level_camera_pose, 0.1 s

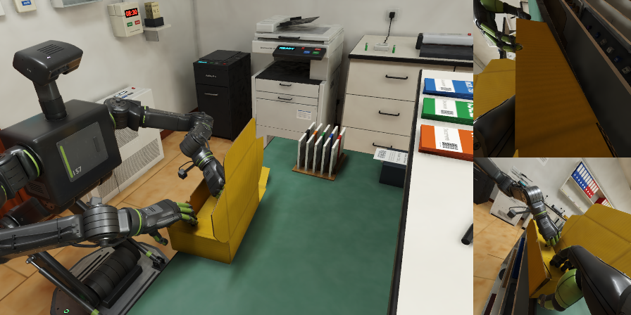R -185 592 632, 26 93 26, 67 -37 65, 63, tips 15 7 124, 21 83 126, 4 87 125, -14 85 122, -27 89 109. L -24 634 800, 79 61 -5, 5 2 100, 0, tips 16 -42 123, 21 -56 125, 4 -56 125, -13 -55 122, -28 -55 110. Base. Camera 1460, -2 52 85, 100 5 0
R454648408526593526567463565063t500500500i500500500m500500500r500500500l500500500 L494658450579561495505502600000t500500500i500500500m500500500r500500500l500500500 B500500500

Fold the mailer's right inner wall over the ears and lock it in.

R455649408524591535554458572061t500504500m500499500r501500500l500494500 L494659450578562494505502600000t503489496i499505498m500502499r501503499l499500500
